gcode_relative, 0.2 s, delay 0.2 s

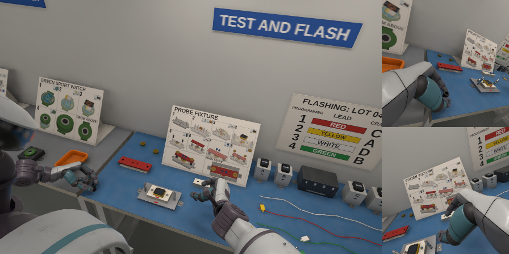R 596 -171 131, 14 77 -62, 98 -18 1, 29, tips 22 24 153, 22 92 155, 8 54 92. L 447 274 33, 14 -78 -61, -98 -18 0, 5, tips 22 -41 153, 23 -78 155, 9 -54 93. Camera 50 -398 858, 72 37 -59, 49 -87 4

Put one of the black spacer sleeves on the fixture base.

T2 G91 G1 X0.0 Y0.0 Z2.0 A0.0 B0.0 C0.0 S0.0
T2 M100 (thumb) -0.1 -2.5 -0.8
T2 M100 (index) 0.5 2.7 -0.7
T2 M100 (middle) 0.1 -0.1 -2.3
